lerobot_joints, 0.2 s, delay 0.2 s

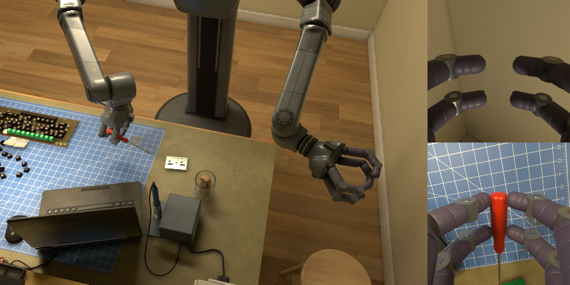R joints 92 33 -106 72 -94 87 48, 675 -189 124, -4 -26 -97, -99 16 0, 16, tips 22 -17 175, 22 18 175, -22 17 175, -22 -18 175. L joints 113 32 -145 58 -148 70 -157, 877 610 392, 50 86 2, -86 50 1, 27, tips 22 23 156, 22 -23 156, -22 -23 156, -22 23 156. Torso joints 677. Camera 1443 279 1188, -61 -9 -79, -20 98 5
{"right_j1.pos": 91.9, "right_j2.pos": 33.0, "right_j3.pos": -105.9, "right_j4.pos": 71.8, "right_j5.pos": -94.1, "right_j6.pos": 87.5, "right_j7.pos": 48.4, "right_grip.pos": 10, "right_thumb_x.pos": 22.1, "right_thumb_y.pos": -17.0, "right_thumb_z.pos": 175.1, "right_index_x.pos": 22.1, "right_index_y.pos": 17.9, "right_index_z.pos": 175.2, "right_middle_x.pos": -22.1, "right_middle_y.pos": 17.4, "right_middle_z.pos": 175.0, "right_ring_x.pos": -22.1, "right_ring_y.pos": -17.6, "right_ring_z.pos": 175.0, "left_j1.pos": 113.1, "left_j2.pos": 31.7, "left_j3.pos": -144.8, "left_j4.pos": 58.1, "left_j5.pos": -147.7, "left_j6.pos": 70.3, "left_j7.pos": -157.3, "left_grip.pos": 18, "left_thumb_x.pos": 22.1, "left_thumb_y.pos": 22.8, "left_thumb_z.pos": 155.7, "left_index_x.pos": 22.1, "left_index_y.pos": -22.9, "left_index_z.pos": 156.1, "left_middle_x.pos": -22.1, "left_middle_y.pos": -22.7, "left_middle_z.pos": 156.2, "left_ring_x.pos": -22.1, "left_ring_y.pos": 22.9, "left_ring_z.pos": 156.2, "t1.pos": 676.8}

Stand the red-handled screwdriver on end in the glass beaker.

{"right_j1.pos": 97.4, "right_j2.pos": 13.8, "right_j3.pos": -111.4, "right_j4.pos": 65.9, "right_j5.pos": -100.5, "right_j6.pos": 95.8, "right_j7.pos": 39.6, "right_grip.pos": 1, "right_thumb_x.pos": 22.1, "right_thumb_y.pos": -2.5, "right_thumb_z.pos": 169.2, "right_index_x.pos": 22.1, "right_index_y.pos": -3.6, "right_index_z.pos": 166.3, "right_middle_x.pos": -22.1, "right_middle_y.pos": -3.2, "right_middle_z.pos": 166.3, "right_ring_x.pos": -22.1, "right_ring_y.pos": 3.3, "right_ring_z.pos": 165.7, "left_j1.pos": 113.1, "left_j2.pos": 31.7, "left_j3.pos": -144.8, "left_j4.pos": 58.1, "left_j5.pos": -147.7, "left_j6.pos": 70.3, "left_j7.pos": -157.4, "left_grip.pos": 17, "left_thumb_x.pos": 22.1, "left_thumb_y.pos": 22.8, "left_thumb_z.pos": 156.0, "left_index_x.pos": 22.1, "left_index_y.pos": -23.3, "left_index_z.pos": 156.1, "left_middle_x.pos": -22.1, "left_middle_y.pos": -22.8, "left_middle_z.pos": 156.1, "left_ring_x.pos": -22.1, "left_ring_y.pos": 23.0, "left_ring_z.pos": 156.1, "t1.pos": 676.3}
